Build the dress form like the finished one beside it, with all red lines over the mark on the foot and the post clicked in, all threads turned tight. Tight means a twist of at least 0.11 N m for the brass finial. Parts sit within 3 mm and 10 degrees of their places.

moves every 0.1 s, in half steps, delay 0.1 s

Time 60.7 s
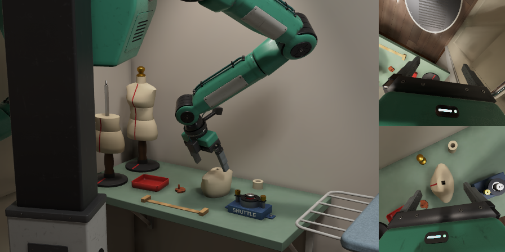C514 R516641672534588532570500428110e568537630 L414619641500600499401500517110e368593566

R499526507
R502542513e479518509
R507550514500502500500e477522509
R507550511e478524505
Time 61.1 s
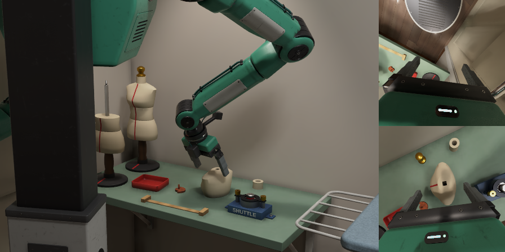C514 R516646674534588532570500428110e565540631 L414619641500600499401500517110e368592566

R508548506e482524500
R509538508
R507530504
R505520504
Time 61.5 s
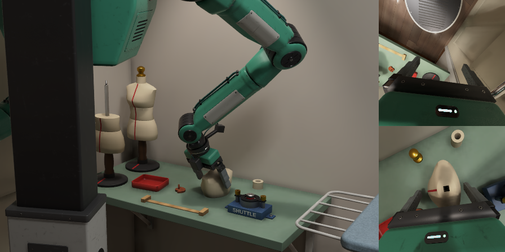C514 R518657676534588532569500428110e561544631 L414619641500600499401500517110e367592566

hold
hold
R497498497501500498460
R498498499501500498460
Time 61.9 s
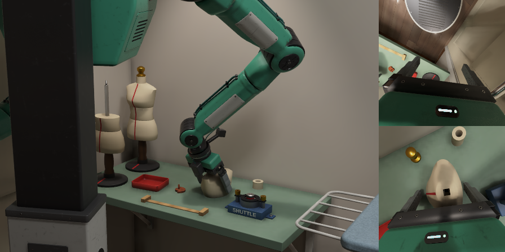C514 R519660677534588532569500428110e560546631 L414619641500600499401500517110e367592566

R500498497500500500460
R498498499502500501490
R498498499500500500490
R498498499500500500490
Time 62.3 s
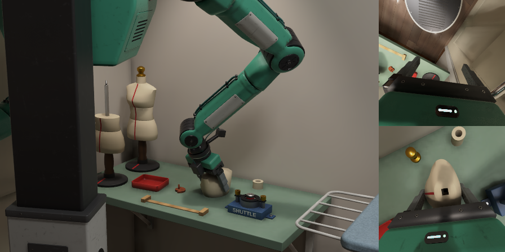C514 R519660676534588533569500428086e560546631 L414619641500600499401500517110e367592566

hold
hold
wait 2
R498478499
R497458500500498500500
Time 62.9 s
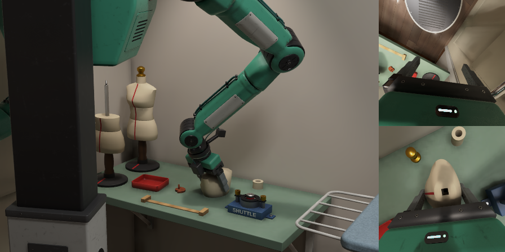C514 R519660676534588532569500428086e560546631 L414619641500600499401500517110e367592566

R490450505500490500500
R481448507500482500500
R464438514500474500500
R453426521500468500500e506452526
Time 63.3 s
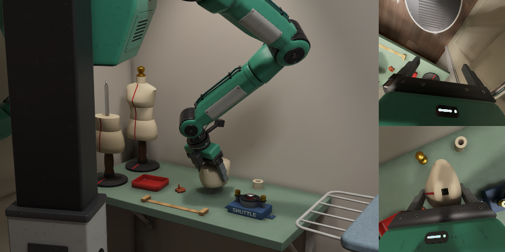C514 R517650677531588535574500433086e564541632 L414619641500600499401500517110e368592566

R445416524500464500500
R441412523500464500500
R439410522500464500500
R441410520500464500500
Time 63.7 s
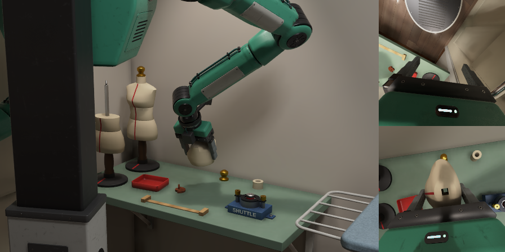C514 R506633682522588542589500454086e565530637 L414619641500600499401500517110e368593566

R441408520500466500500
R439408519500466500500e490436531
R438408518500464500500
R436408516500464500500
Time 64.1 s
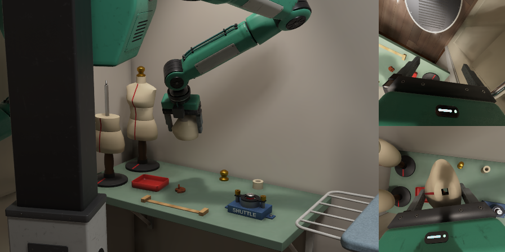C514 R493614687510588546598500479086e564517642 L414619641500600499401500517110e368593566

R436410514499464502500
R434410512499464502500
R433414514500464500500
R431420512500462500500
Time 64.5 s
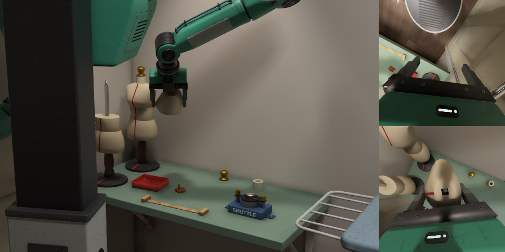C514 R480595690497588547600500506086e562503648 L414619641500600499401500517110e368593566

R433426511500462500500
R431432510500462500500
R430440508500464500500e463446521
R430448508500464500500e458450522
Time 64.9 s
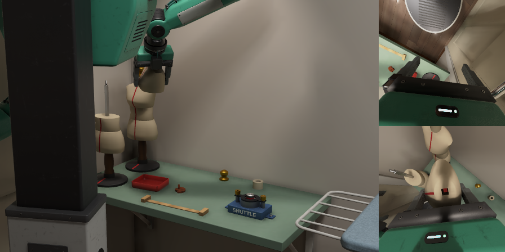C514 R465579693484588544594500534086e556491652 L414619641500600499401500517110e368592566

R430458508499464502500
R428466507499462502500
R428478507502462501500
R428488507502462501500
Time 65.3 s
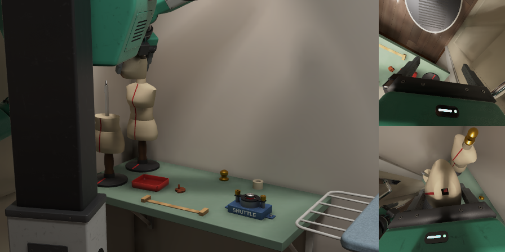C514 R450570695473589538581500558086e547482657 L414619641500600499401500517110e367592566

R434496507500464500500
R442502506500466500500
R458504503500472500500
R472502502500480503500
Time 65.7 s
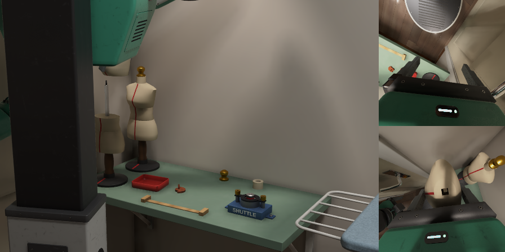C514 R436569697464589529563500578086e537480661 L414619641500600499401500517110e367592566

R487500500502488501500
R497498497500496500500
hold
hold
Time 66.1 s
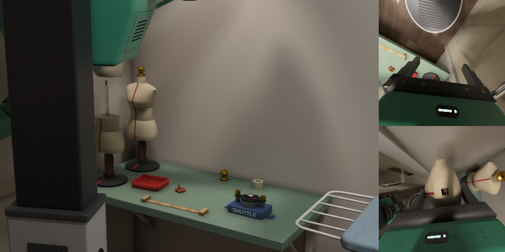C514 R432570697461588526555500584086e534481662 L414619641500600499401500517110e367592566

R494504500504500501500
R486510504507498501500
R486512504e484508507
R490512502e488506505
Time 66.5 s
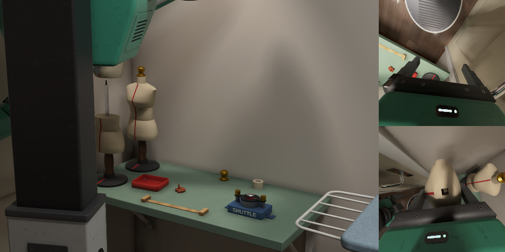C514 R431571698460588528554498584086e533482663 L414619641500600499401500517110e367592566

R493512499e488508505
R497512497
R500516497
R503522497
